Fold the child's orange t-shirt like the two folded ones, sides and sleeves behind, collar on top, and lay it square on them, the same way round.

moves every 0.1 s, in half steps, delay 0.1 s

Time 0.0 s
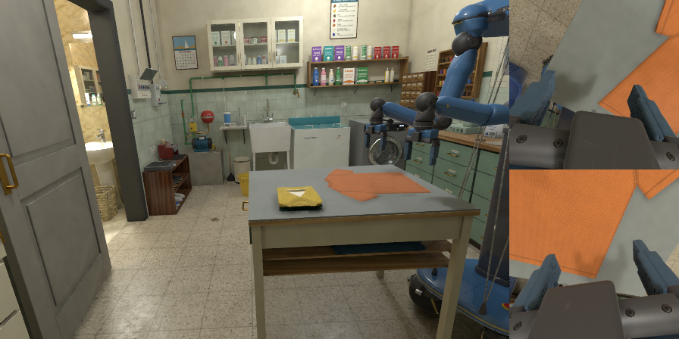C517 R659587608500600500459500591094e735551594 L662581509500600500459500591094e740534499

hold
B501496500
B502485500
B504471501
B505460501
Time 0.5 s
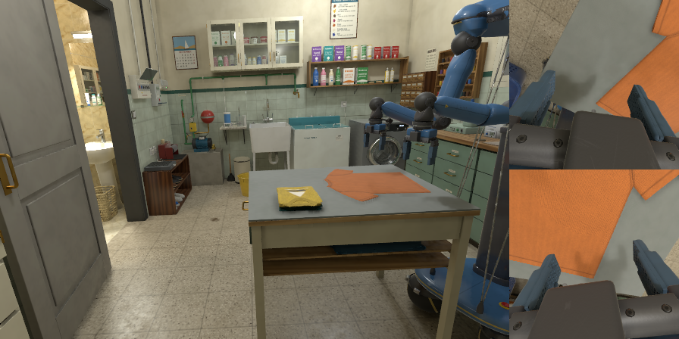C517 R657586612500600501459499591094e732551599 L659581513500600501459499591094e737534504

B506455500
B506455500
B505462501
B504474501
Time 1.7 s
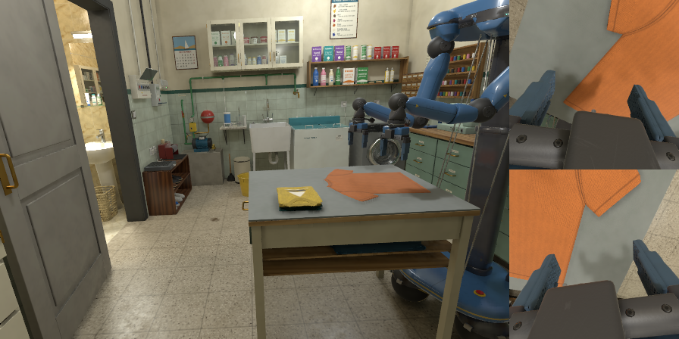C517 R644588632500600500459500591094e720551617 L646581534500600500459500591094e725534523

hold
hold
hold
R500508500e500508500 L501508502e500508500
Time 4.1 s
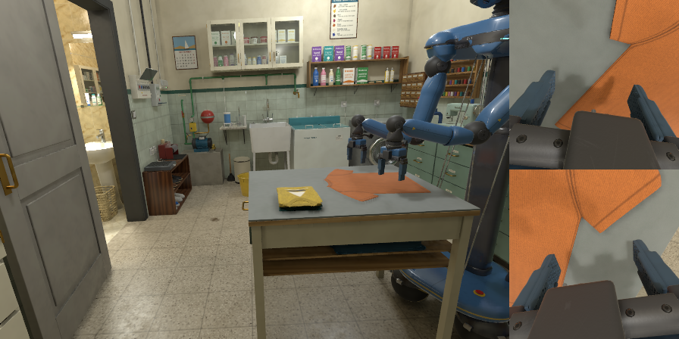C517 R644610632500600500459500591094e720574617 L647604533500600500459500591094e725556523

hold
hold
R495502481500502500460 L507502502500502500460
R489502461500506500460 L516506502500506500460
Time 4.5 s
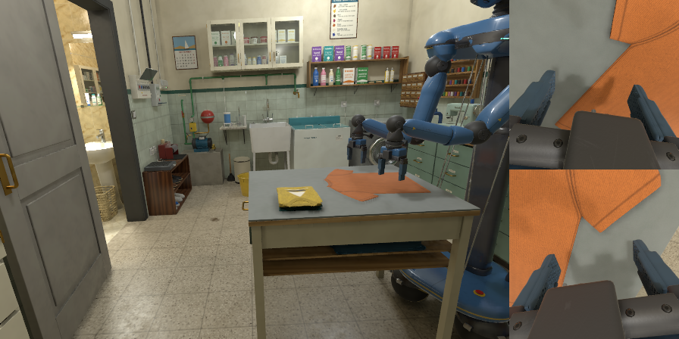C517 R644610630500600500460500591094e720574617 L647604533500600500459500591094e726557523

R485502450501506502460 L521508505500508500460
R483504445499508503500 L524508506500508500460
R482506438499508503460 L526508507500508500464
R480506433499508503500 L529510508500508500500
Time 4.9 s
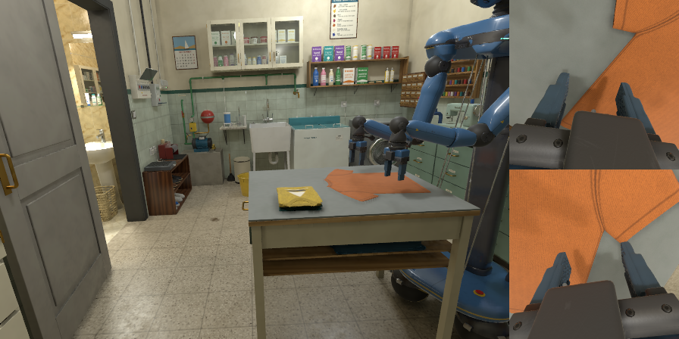C517 R640611618499600500465500594053e718574615 L652606534500600500465500594047e730560523

R478506427499510503500 L531512507500510500500
R476506423499512503500 L533512507500510500500
R475508420499512503500 L535512508500512500500
R474508418499510503500 L535512508500512500500
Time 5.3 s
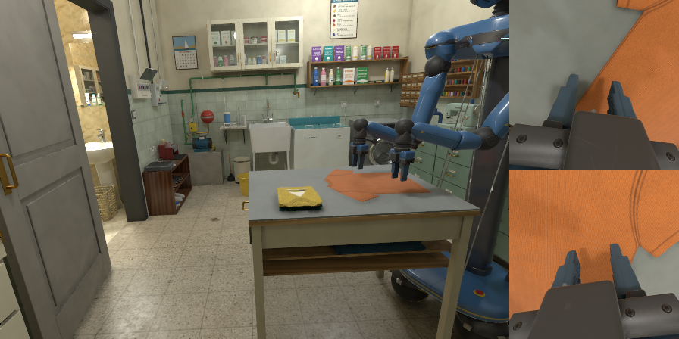C517 R635613599497600500474499597040e714573611 L660609536500600500474500596040e737564523

R474506416499510503500 L536514510500512500500
R475506413499512503500 L536512510500512500500
R474506411497512503500 L538512509499512498500
R472508412497512503500 L538514509499512498500
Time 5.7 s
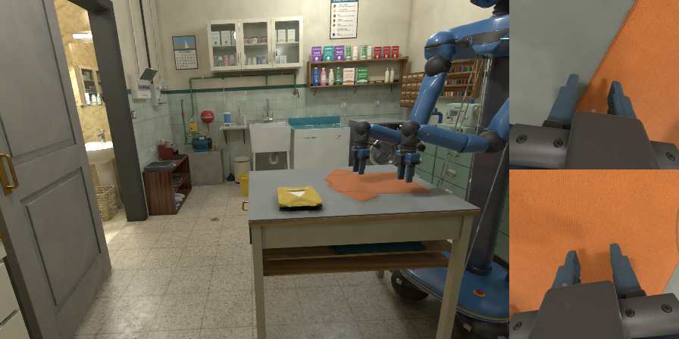C517 R630614582495600500481499598040e707570605 L667611538500600500481500598040e744568523

R472508412499512503500 L538514509500512500500
R474506411500512504500 L535512508500512500500
R475506413500512504500 L535512508502512499500
R474506418499510503500 L536514510502512499500
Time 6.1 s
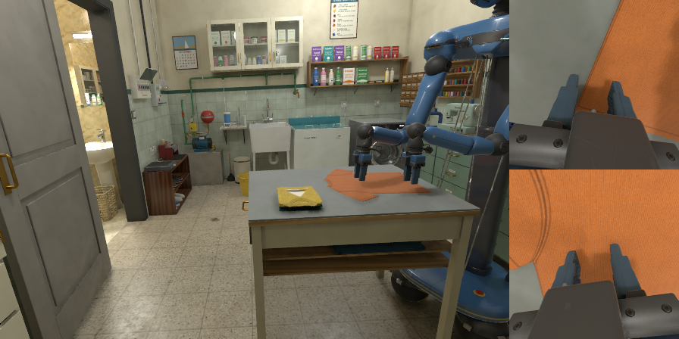C517 R624616562493600501491499600040e700566597 L675614540500600500491500600040e752570523

R475506420499510503500 L534512510500510500500
R476506423499510503500 L533510508500510500500
R478506427497510503500 L531512507500510500500
R479504431497510503500 L528510506500510500500
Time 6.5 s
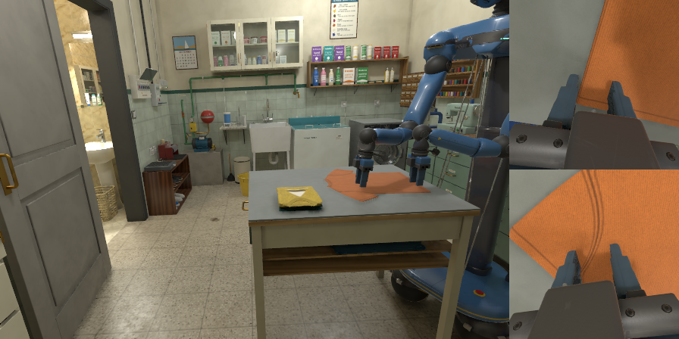C517 R619618545491600500499499600040e692559587 L682617542500600500499500600040e759572522

R480504437499508503500 L528510506500508500500
R482504443499508503500 L526508505500508500500
R484504448499508503500 L521508505500508500500
R488502458 L517506506500506500500
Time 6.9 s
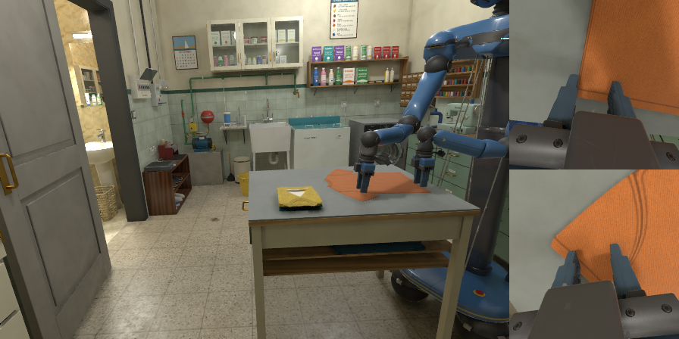C517 R614619531490599501506500600040e685551578 L688619543500600500506500600040e764574521

R493500477500502500500
L503500501
R500500500
hold
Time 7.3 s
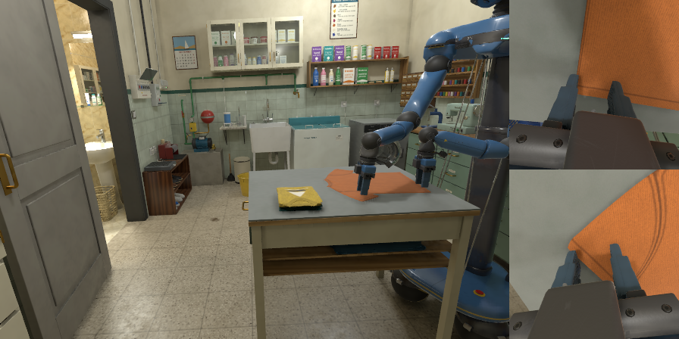C517 R614619529490599501506500600040e683548576 L689619544500600500506500600040e765574521

hold
hold
R500504500 L500504500
R500508500 L501510502
R500512500 L501514502
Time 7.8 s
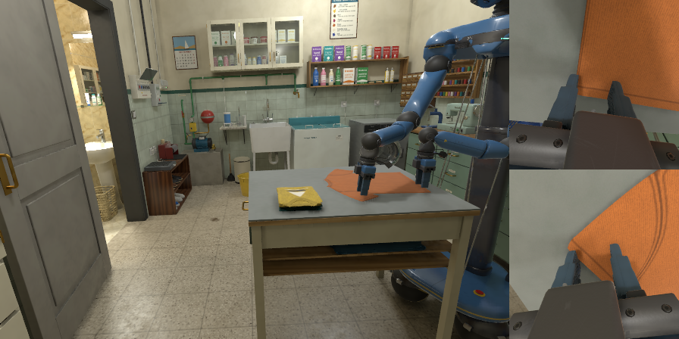C517 R614620529490599501506500600040e683548575 L689620544500600500506500600040e765574521

R500514500 L501514502
R500516500 L501514502
R500514500 L501516502
R500512500 L501514502
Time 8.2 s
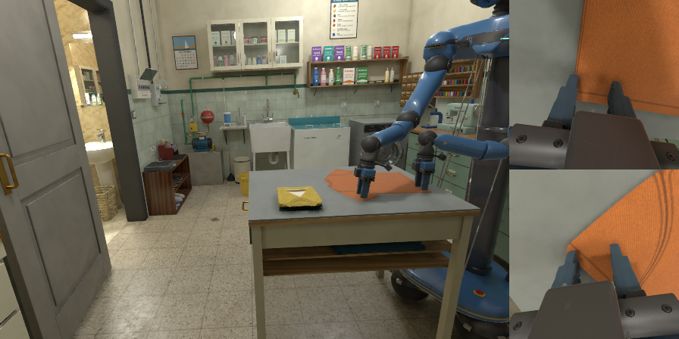C517 R614624529490599501506500600040e682547575 L689624544500600500506500600040e765574521

R500510500 L501510502
R500506500
hold
L502500499
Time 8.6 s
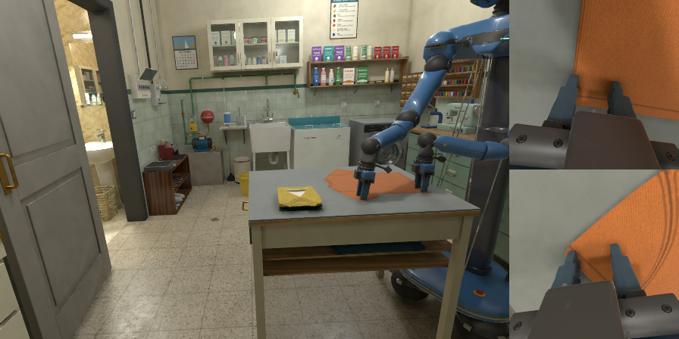C517 R614625529490599501506500600040e682546574 L689625545500600500506500600040e765574521

hold
L500500500
hold
R501500502
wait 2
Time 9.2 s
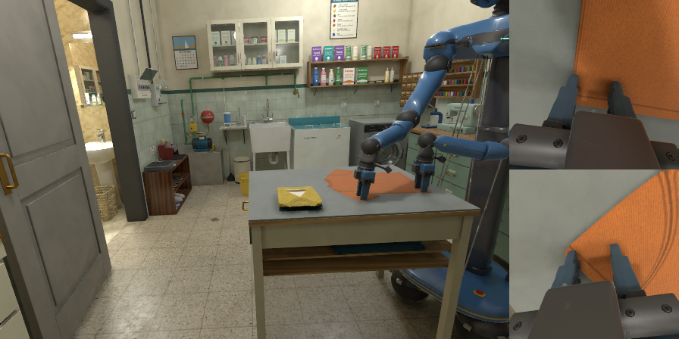C517 R614625529490599501506500600040e682546575 L689625545500600500506500600040e765574521

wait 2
R500504500 L500504500
R501506502 L500506500
R501504502 L500504500
hold
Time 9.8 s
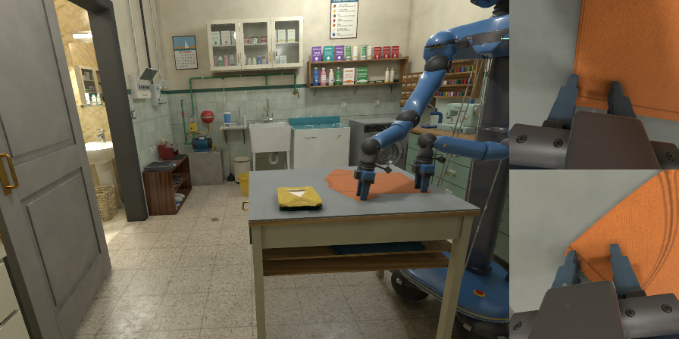C517 R614625529490599501506500600040e682546575 L689626545499600500506500600040e765574521

hold
hold
R501504504500500500490 L501502504499500498490
R500504506500500500490 L500502506500500500490
R502504510500500500490 L500502506500500500490
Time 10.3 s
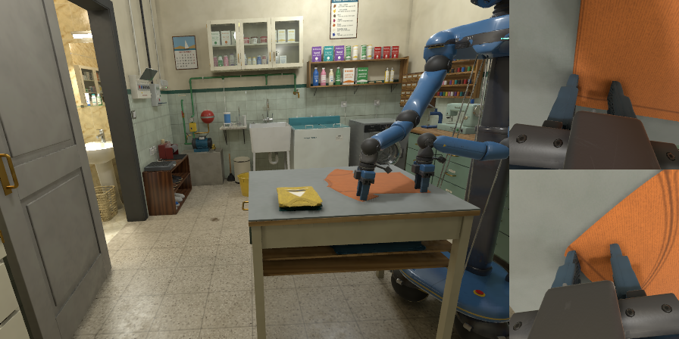C517 R614625529489599500506501600040e682547575 L689626545500600500506500600034e765574521

R502504510 L500504506500500500490
R500504506502500499494
R501504504 L501502502500500500503
hold
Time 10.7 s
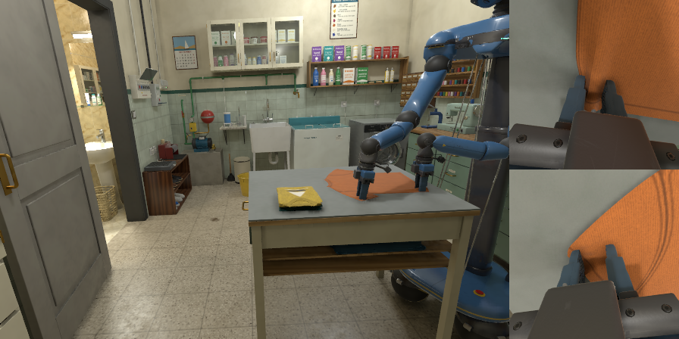C517 R614625530490599501506500600029e683547576 L689626546499600500506500600024e765574521

hold
R499504503500500500500
hold
hold
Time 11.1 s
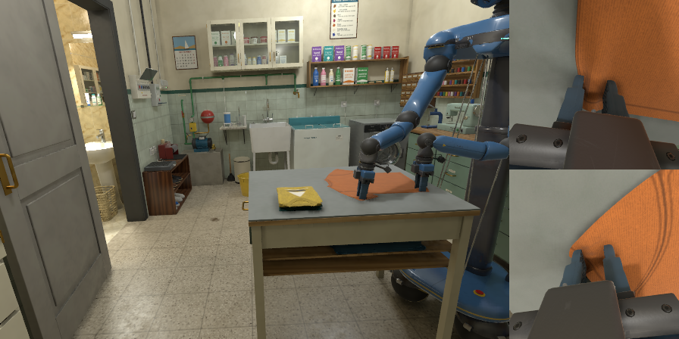C517 R614625530490599500506500600025e683547576 L689626546499600500506500600027e765574521

R501504502
hold
R500504504500500500490 L501504504499502498490
R500504506 L500504506499502498490
R501504508 L501502508500500500490
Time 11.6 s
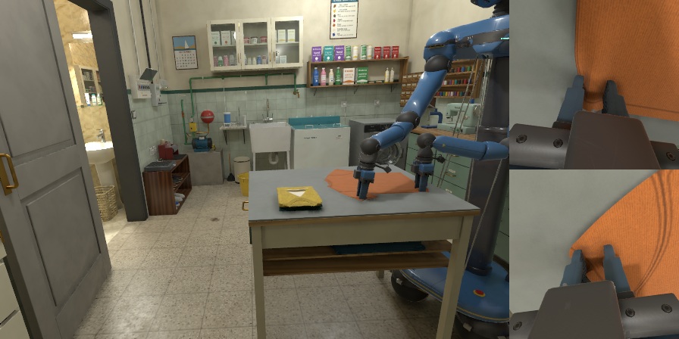C517 R614625531490599500506501600021e683548576 L689626546500600500507500600027e765574521

R502504510 L501502508
R501504508502500499497 L500504506500500500490
R500504506 L501504504500500500496
L501502502500500500503
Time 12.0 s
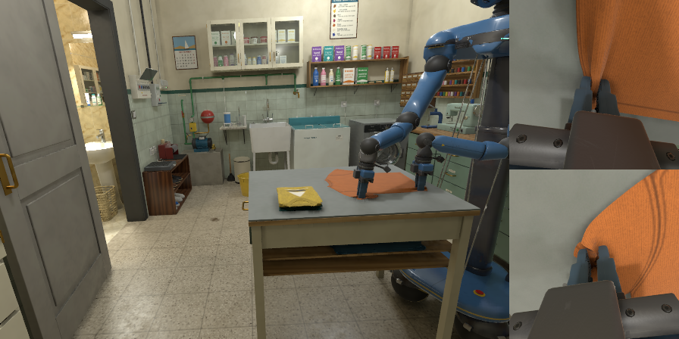C517 R614625532490599501506500600013e683548577 L689626547499600500506500600011e765574522

R501504502500500500500
hold
hold
L500504500
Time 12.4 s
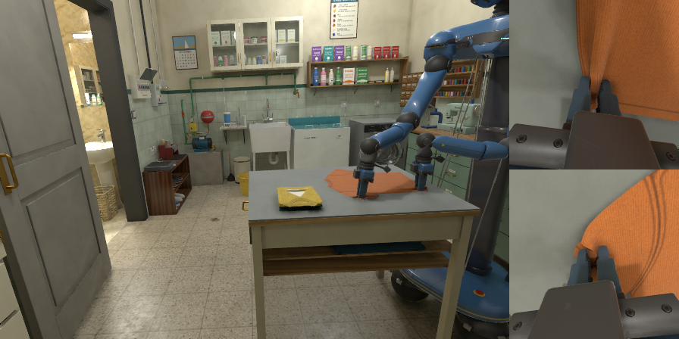C517 R614625532490599500506500600013e683549577 L689626548499600500506500600014e765574522

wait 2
R500504506502500499494 L501502504499500498493
R501504508502500499494 L500502506499500498493
R502504510500500500494 L501504508500500500493
R502504510 L501504508
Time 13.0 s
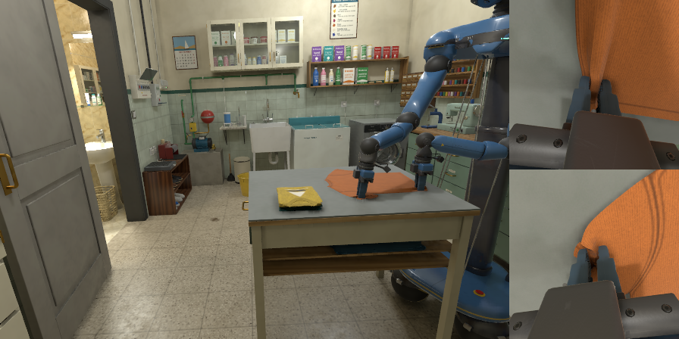C517 R614625533490599500506500600004e684550578 L689626548500600500506500600005e765574522

R501504508500500500495
hold
hold
hold
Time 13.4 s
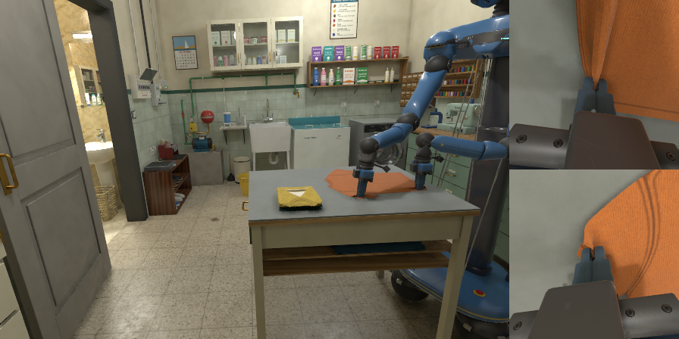C517 R614625533489599500506501600004e684550578 L690626549500600500506500600005e765574522

hold
hold
hold
R501486502496500500500 L501496502497500499500
R500468506492500501500 L501490504496500500500
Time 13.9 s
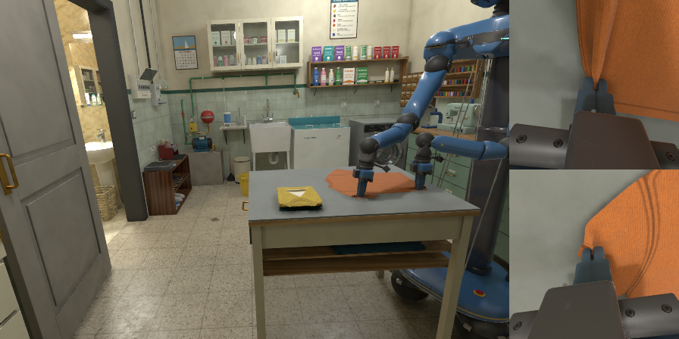C517 R614624534490599499506502600003e685551579 L690625549500600499506501600005e764574522

R501462508492500501500 L500486504494500500500
R503462512491500499500 L500486504494500500500
R501462514489500500500 L501486504494500500500
R500466517489500500500 L501488504494500500500
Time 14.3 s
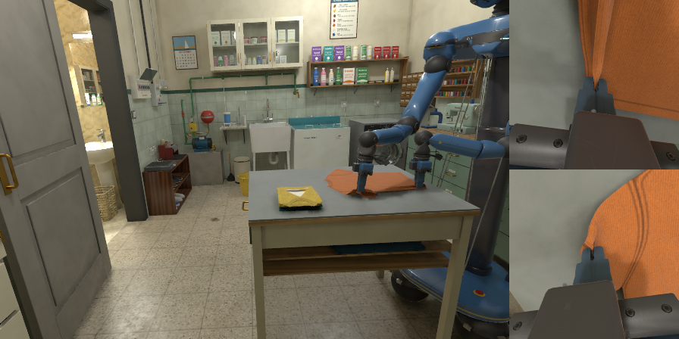C517 R614616536489599492506509599003e688556584 L690623550500600494506506600005e763573523

R502466521490500502500 L500488506494500500500
R501468525490500502500 L500488506494500500500
R502470527489500500500 L500488506494500500500
R503470529489500500500 L501488508494502500500
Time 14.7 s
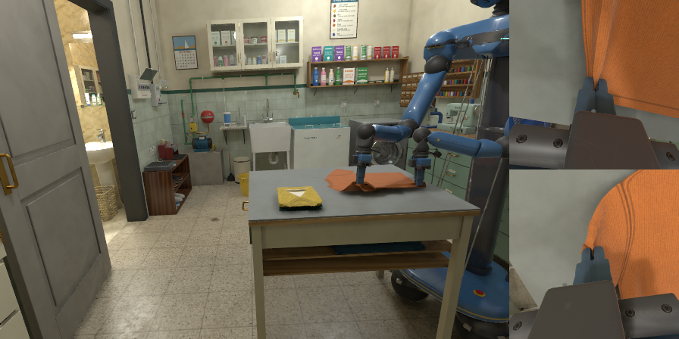C517 R614610541488598485506516599003e691560590 L690620551500600490506510599005e762573524

R504474533492500501500 L502490510494500500500
R503476535492500501500 L502492510494500500500
R503480535489500500500 L502492510494500500500
R502482538489500500500 L501492508494500500500
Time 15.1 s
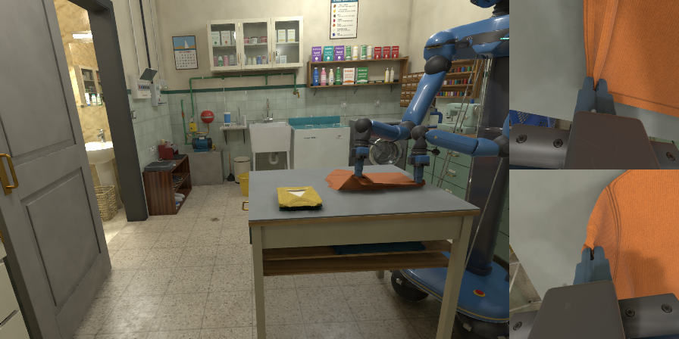C517 R615604548488597478506523597003e694563595 L690618553499599485507515599005e761573526

R503484540489500500500 L500492511494500500500
R503486542489500500500 L501494513494500500500
R504490543490500502500 L502496510494500500500
R503494542490500502500 L502496510494500500500
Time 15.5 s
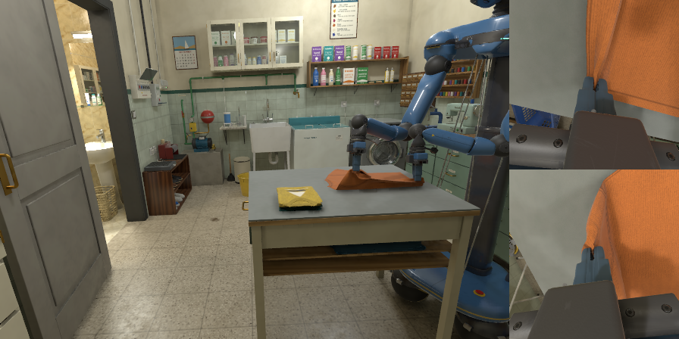C517 R616601557488595470506531595003e696565601 L690617555499598481506519598005e759572528

R503498542489500500500 L502496510494500500500
R503498540491500499500 L502498510494500502500
R503500525496500500500 L501500508496500501500
R501500508
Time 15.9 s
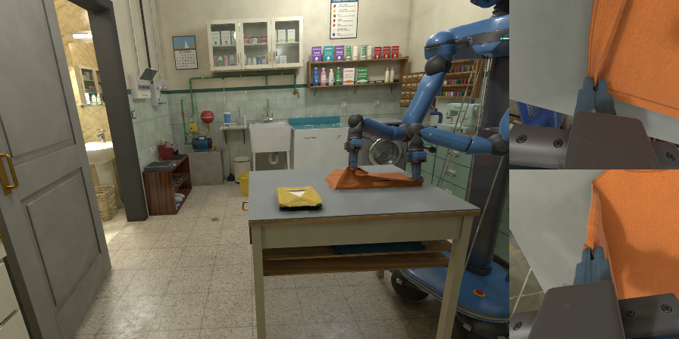C517 R616600566487592463506538592003e699567605 L690616557498597476506524597005e758572530

hold
hold
hold
hold
